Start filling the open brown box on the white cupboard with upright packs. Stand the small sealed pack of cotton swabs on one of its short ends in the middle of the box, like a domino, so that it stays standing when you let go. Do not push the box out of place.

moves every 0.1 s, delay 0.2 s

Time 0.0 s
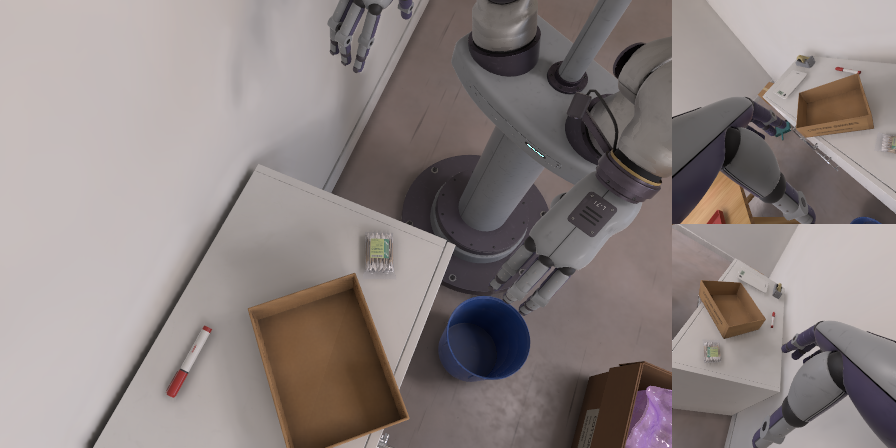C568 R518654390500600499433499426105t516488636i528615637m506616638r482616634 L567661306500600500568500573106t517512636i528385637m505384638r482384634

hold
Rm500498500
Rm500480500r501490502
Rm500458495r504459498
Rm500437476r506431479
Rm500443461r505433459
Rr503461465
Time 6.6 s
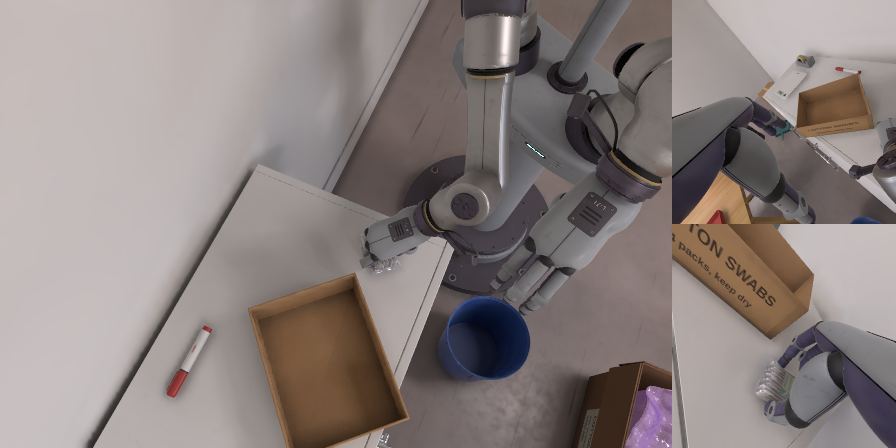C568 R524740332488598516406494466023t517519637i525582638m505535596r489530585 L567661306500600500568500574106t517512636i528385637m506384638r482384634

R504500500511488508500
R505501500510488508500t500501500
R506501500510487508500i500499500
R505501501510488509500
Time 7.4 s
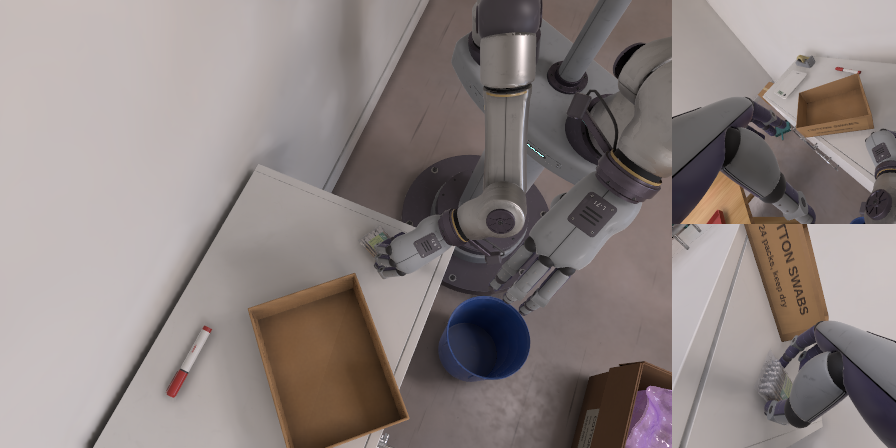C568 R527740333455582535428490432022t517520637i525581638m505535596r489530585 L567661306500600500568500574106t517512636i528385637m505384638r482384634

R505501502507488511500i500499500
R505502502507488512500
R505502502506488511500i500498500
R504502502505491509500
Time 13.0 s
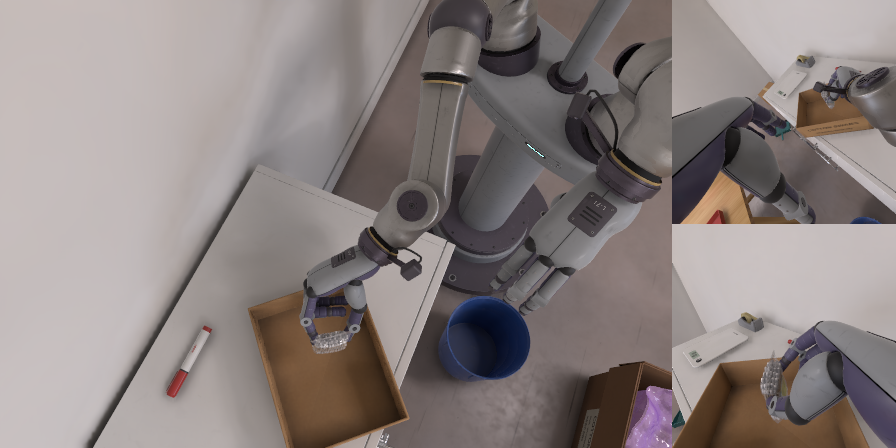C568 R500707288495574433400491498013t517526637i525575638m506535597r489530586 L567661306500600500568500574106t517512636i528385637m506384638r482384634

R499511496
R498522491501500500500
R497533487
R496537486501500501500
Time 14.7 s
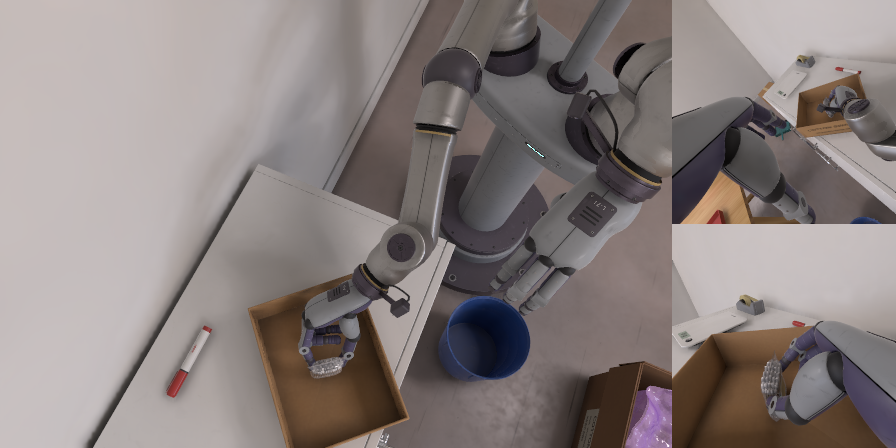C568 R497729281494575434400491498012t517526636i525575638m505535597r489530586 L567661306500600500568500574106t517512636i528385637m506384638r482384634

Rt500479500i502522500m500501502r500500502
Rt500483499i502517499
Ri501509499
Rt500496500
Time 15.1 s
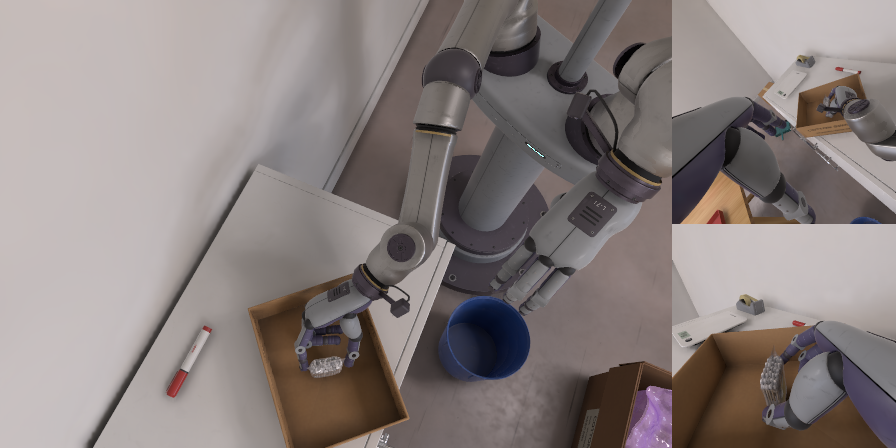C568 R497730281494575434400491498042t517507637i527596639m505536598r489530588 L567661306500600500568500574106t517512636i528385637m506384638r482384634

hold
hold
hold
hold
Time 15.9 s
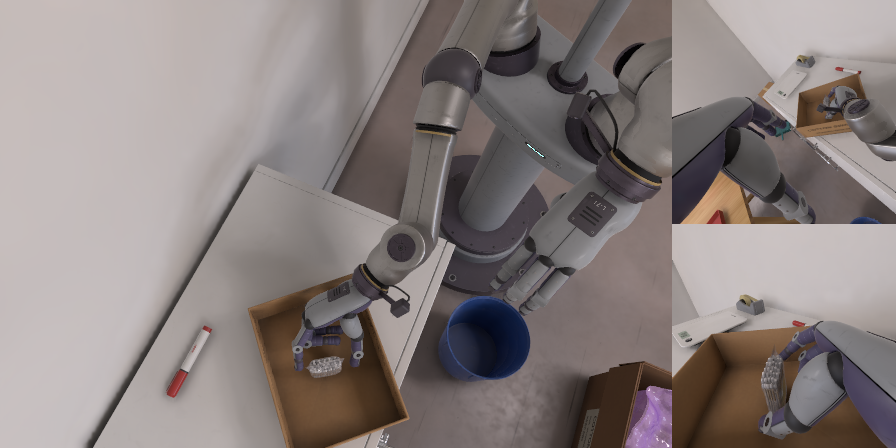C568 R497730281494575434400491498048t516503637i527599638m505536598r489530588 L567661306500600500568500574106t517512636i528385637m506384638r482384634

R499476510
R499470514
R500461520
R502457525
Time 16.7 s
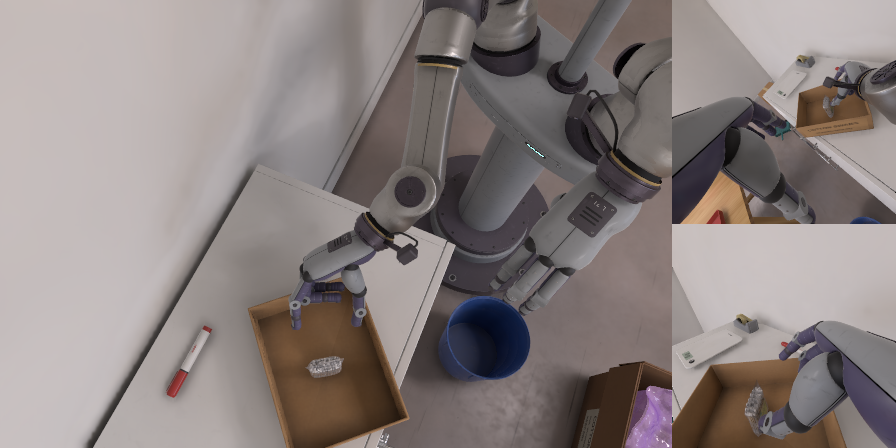C568 R498704296494575434400490498048t516503637i527599638m505536598r489530588 L567661306500600500568499574106t517512636i528385637m505384638r482384634

R505489512
R501497504
hold
hold
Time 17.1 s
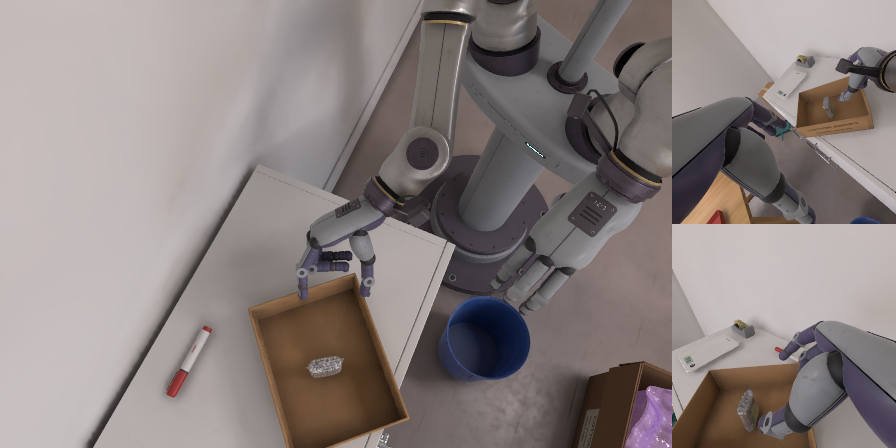C568 R501696303494575434400491498048t516503637i527599638m505536598r489530588 L567661306500600500568499574106t517512636i528385637m505384638r482384634

hold
hold
hold
hold
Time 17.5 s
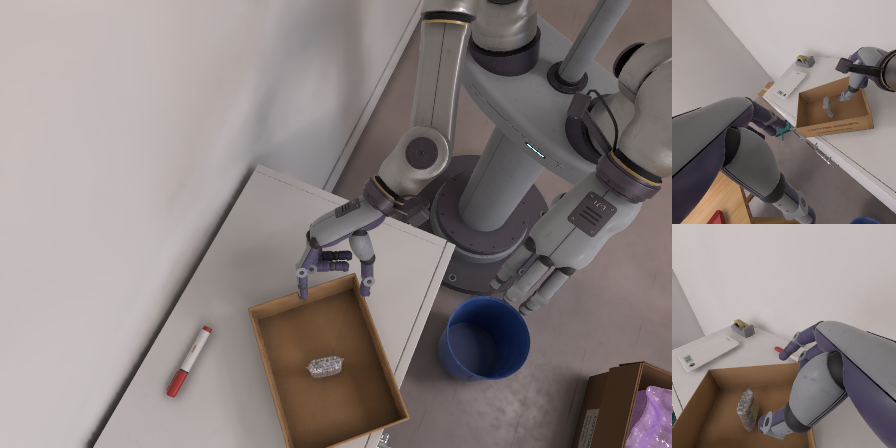C568 R501696303494575434400491498048t516503637i527599638m505536598r489530588 L567661306500600500568500574106t517512636i528385637m505384638r482384634

hold
hold
hold
hold
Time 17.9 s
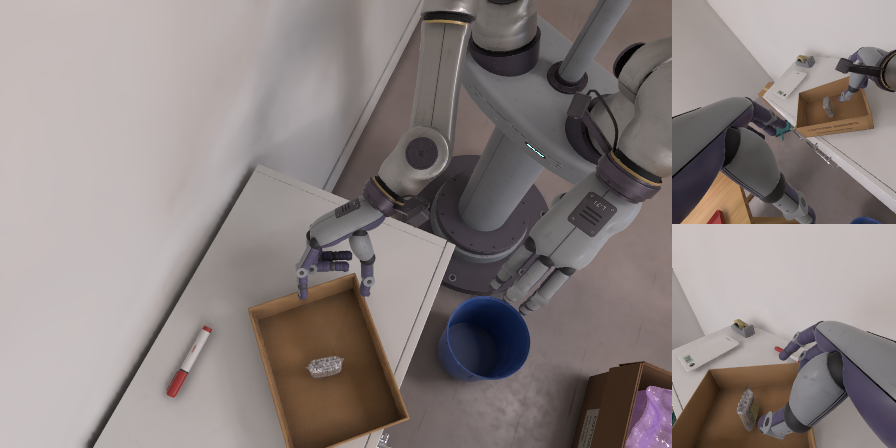C568 R501696303494575434400491498048t516503637i527599638m505536598r489530588 L567661306500600500568500574106t517512636i528385637m505384638r482384634

done
